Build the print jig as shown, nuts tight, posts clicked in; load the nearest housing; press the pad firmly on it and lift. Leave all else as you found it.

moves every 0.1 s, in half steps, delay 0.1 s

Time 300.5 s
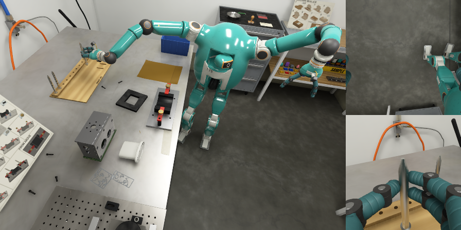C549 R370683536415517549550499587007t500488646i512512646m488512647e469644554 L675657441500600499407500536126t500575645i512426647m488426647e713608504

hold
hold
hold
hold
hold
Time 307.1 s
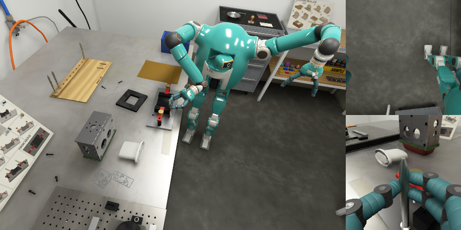C549 R515700440426520436434498575005t500490645i512512646m488512647e511637505 L674657441500600500407500536126t500575645i512426647m488426647e713608505

R498520501
R498520501
hold
R501510504
R500504503
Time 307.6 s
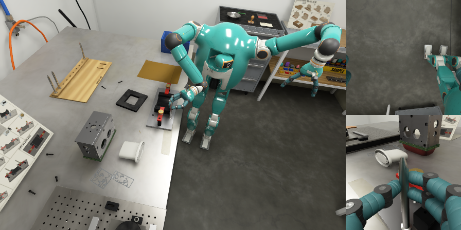C549 R515700439426519436434499575005t500490645i512512646m488511647e511638504 L674657441500600500407500536126t500575645i512426647m488426647e713608505

R500496503
R501492504
R501492504
hold
R501492502
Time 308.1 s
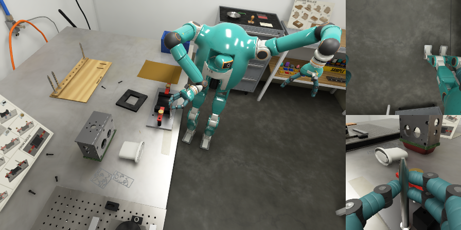C549 R515700439426521436434498575005t500490645i512512646m488511647e511637505 L674657440500600500407500536126t500575645i512426647m488426647e713608505

hold
Rt500524486i500481491m500479490
Rt500509496i500493497m500493497
Rt500499500i500501500m500501500
Rt500498500i500502500m500502500
Rt500497500i500503500m500503500
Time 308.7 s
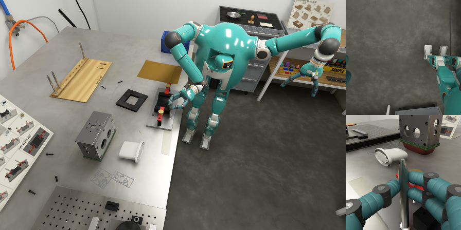C549 R515699440426521436434498575008t500488645i512513646m488513647e511637505 L674657441500600499407500536126t500575645i512426647m488426647e713608505

Rt500497500i500504500m500504500
Rt500493500i500506500m500506500
Rt500495500i500503500
Rt500496500
hold
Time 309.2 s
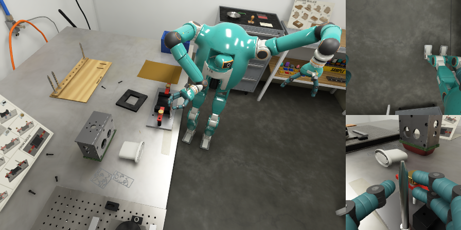C549 R515699440426520436434498575021t500481645i512519646m488519647e511637505 L674657441500600500407500536126t500575645i512426647m488426647e713608505

R502500503e507492500
R515496514e521482495
R528490524e531472492
R533486531e537466493
R532474526e536460498
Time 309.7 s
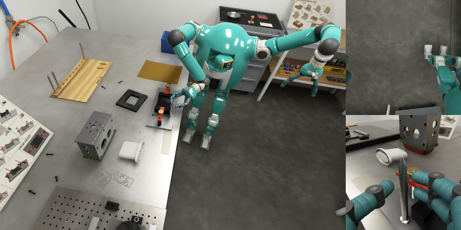C549 R519698443426521436434498575022t500480645i512519646m488520647e515633504 L674657441500600500407500536126t500575645i512426647m488426647e713608505

R519452516e520452510
R505436506
R498434501
R500446500503500500500
R502468499
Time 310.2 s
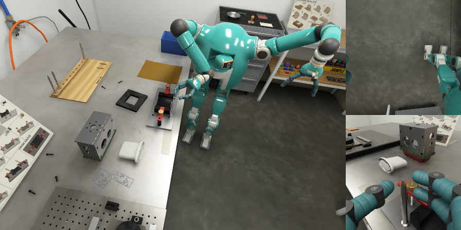C549 R522684446426521436434498575022t500480645i512519646m488520647e518620507 L674657441500600500407500536126t500575645i512426647m488426647e713608505

hold
hold
hold
B501499499
B506495493
B515487481
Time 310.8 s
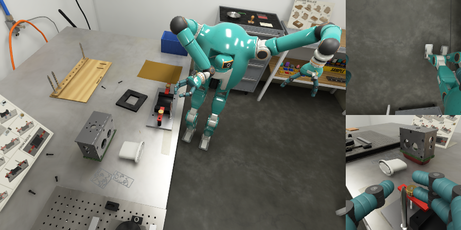C549 R522681447426521436434497575022t500480645i512519646m488520647e517618509 L674657441500600499407500536126t500575645i512426647m488426647e713608504

B524479470
B529473463
B530472461
B527475465
B520482474
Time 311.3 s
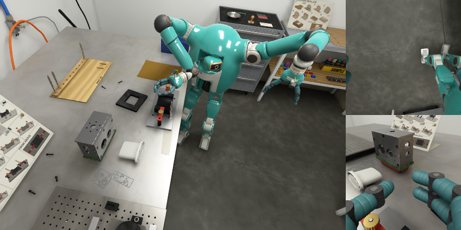C549 R490682449419521446444497583022t500480645i512519646m488520647e497618512 L640657424501600500412501547126t500575645i512426647m488426647e691608485

B510491487
hold
hold
hold
hold
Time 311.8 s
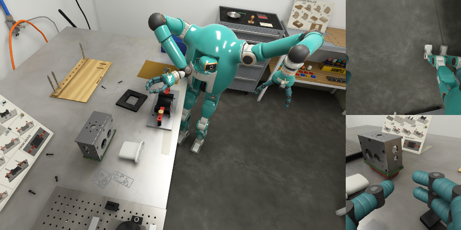C549 R483681451417521448447497585022t500480645i512519646m488520647e488618514 L632657421500600499413500550126t500575645i512426647m488426647e680608478

hold
hold
hold
hold
hold
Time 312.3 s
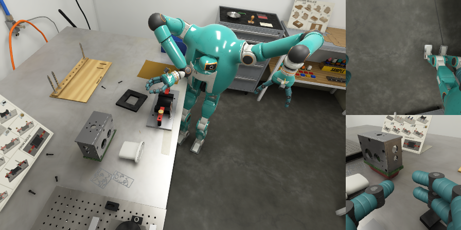C549 R483681451417521448447497585022t500480645i512519646m488520647e488618514 L632657421500600500413500550126t500575645i512426647m488426647e680608478

R480502517502506496500t500498500i500502500m500501499
R457504536501512492500
R439504555501518487500i500502500
R427504566504522485500m500501500
R421504571505522484500
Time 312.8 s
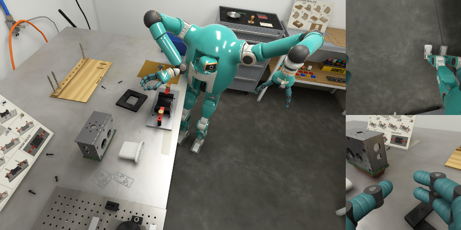C549 R473682460414528457456500590025t500478645i512520646m488520646e482617519 L632657421500600500413500550126t500575645i512426647m488426647e680608478

R419506569505522484500e448486568
R421506568503524483500
R422504570503524483500
R421506571503526488500
R419506569504526492500
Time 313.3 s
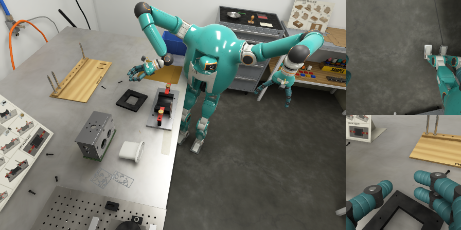C549 R451684480412543478476502597026t500478645i512521647m488521646e467614538 L632657421500600500413500550126t500575645i512426647m488426647e680608478

R421508568504528495500e471502559
R421508568504528495500
R421504568504528495500
R422506570504528495500
R422508570504526495500
